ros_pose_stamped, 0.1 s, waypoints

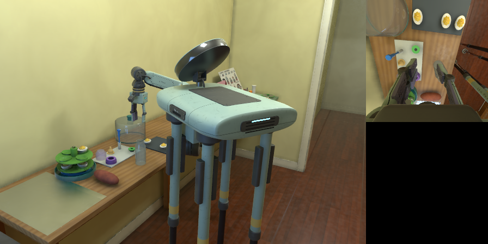R 557 129 222, 1 1 -100, -82 -58 -1, 46. Base. Camera -940 686 755, 83 -46 -33, -48 -88 3
pose: {position: {x: 0.5574, y: 0.1287, z: 0.2221}, orientation: {x: -0.888, y: 0.460, z: -0.002, w: 0.004}}
gripper: {position: 0.0464}
base: {forward: 0.0000, left: 0.0000, turn_left: 0.000}

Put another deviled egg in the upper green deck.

pose: {position: {x: 0.5630, y: 0.0346, z: 0.1921}, orientation: {x: -0.890, y: 0.456, z: 0.001, w: 0.001}}
base: {forward: -0.0006, left: 0.0003, turn_left: 0.000}
